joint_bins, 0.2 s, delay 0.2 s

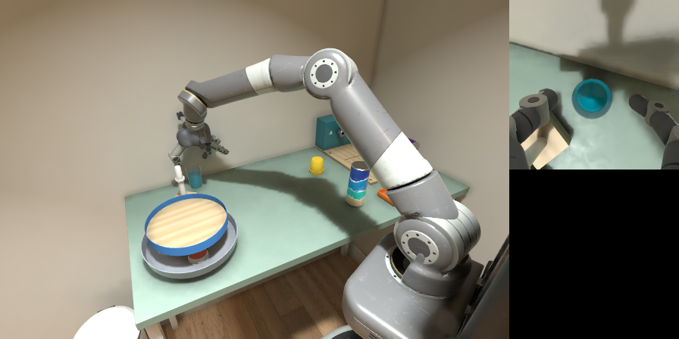R joints 9 42 29 71 -51 59 109, 826 83 121, 42 -6 -91, -13 -99 0, 86, tips 0 -56 176, 30 125 157, 0 53 178, -30 125 157. Torso joints 629. Base. Camera 3 535 614, 63 -58 -52, -70 -71 -5

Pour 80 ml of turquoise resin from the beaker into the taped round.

127 132 125 134 128 117 136 143 128 128 128 128 128 128 128 128 128 128 128 128 128 128 128 128
